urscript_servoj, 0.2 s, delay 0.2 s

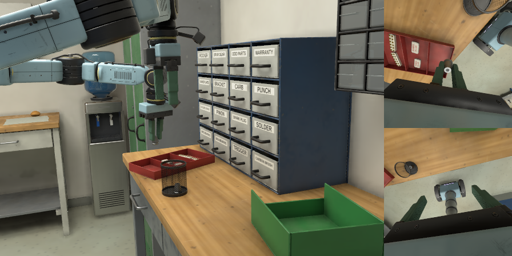R joints 106 19 -89 81 -76 98 -117, 481 -69 331, 0 0 -100, 0 -100 0, 110. L joints 88 41 -94 71 86 -89 -37, 543 325 154, -4 11 -99, -93 -37 0, 19. Torso joints 387. Camera 256 -906 420, 32 93 -19, 94 -33 -4
servoj([1.8472, 0.3383, -1.5603, 1.4173, -1.3264, 1.7095, -2.0422]) # right
rq_move(0) # right
servoj([1.5273, 0.7144, -1.6402, 1.2477, 1.5015, -1.5609, -0.6544]) # left
rq_move(210) # left
set_torso([0.387])

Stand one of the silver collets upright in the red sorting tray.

servoj([1.8455, 0.3384, -1.5615, 1.4178, -1.3278, 1.7079, -2.0423]) # right
servoj([1.4752, 0.8300, -1.6646, 1.1569, 1.4876, -1.4736, -0.8507]) # left
rq_move(224) # left
set_torso([0.388])
